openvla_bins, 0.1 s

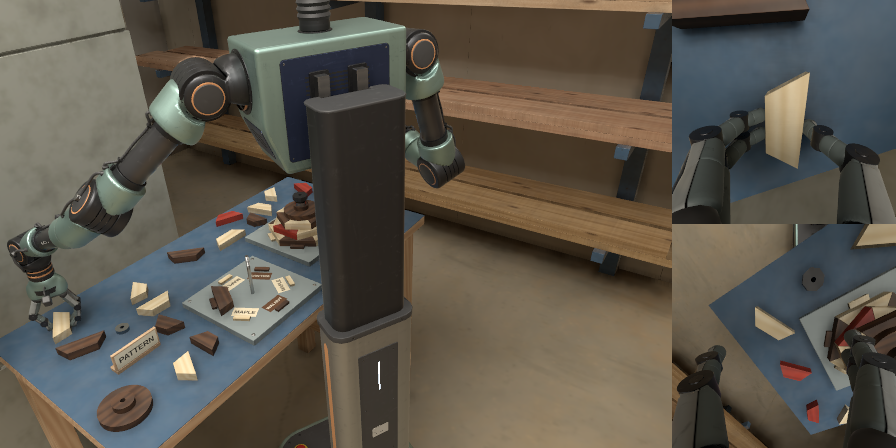R 109 -154 1652, 6 86 50, -89 27 -37, 126, tips 0 -75 146, 12 74 147, -12 74 147. L -714 254 1360, 6 86 50, -91 25 -33, 38, tips 0 28 146, 12 -27 147, -12 -27 147. Base. Camera 883, -6 -86 -50

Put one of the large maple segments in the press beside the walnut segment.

128 128 128 128 128 128 255 128 128 128 128 128 128 128 128 128 128 128 128 128 128 128 44 128 125 127 128 130 127 128 131 127 128 128 128
